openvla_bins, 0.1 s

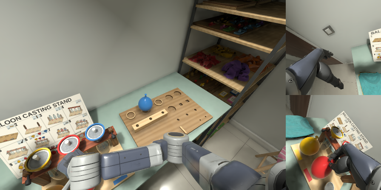R -246 295 468, -3 71 70, -88 -35 32, 2, tips 15 36 124, 24 54 126, 7 53 125, -10 43 56, -22 42 51. L -692 245 180, 0 71 70, 87 34 -35, 96, tips 15 12 123, 21 -106 124, 4 -106 125, -13 -107 122, -28 -104 102. Base. Camera 1547, 0 -71 -70

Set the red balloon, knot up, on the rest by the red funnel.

128 129 130 129 126 130 0 128 128 128 128 128 128 128 128 128 128 128 128 128 128 128 128 128 128 128 128 128 255 128 128 128 128 128 128 128 128 128 128 128 128 128 128 128 128 128 128
